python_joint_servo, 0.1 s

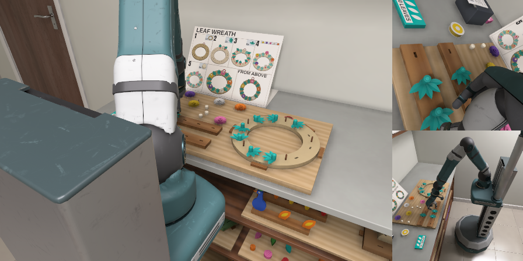R joints -32 32 117 8 0, 464 269 80, -20 -13 -97, 82 52 -24, 15, tips 16 26 125, 15 68 125, 7 43 74. Torso joints 642. Base. Camera -195 -259 595, 69 46 -56, 54 -84 -3
arm.servo_j([-0.557, 0.553, 2.050, 0.134, -0.005])
arm.gripper.move(0.015)
arm.move_thumb(0.016, 0.026, 0.125)
arm.move_index(0.015, 0.068, 0.125)
arm.move_middle(0.007, 0.043, 0.074)
torso.move(0.642)
base.move(0.000, 0.000, 0.000)

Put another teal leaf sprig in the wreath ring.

arm.servo_j([-0.568, 0.560, 2.051, 0.127, -0.003])
arm.move_thumb(0.016, 0.025, 0.125)
arm.move_index(0.015, 0.068, 0.126)
base.move(0.000, 0.000, 0.001)
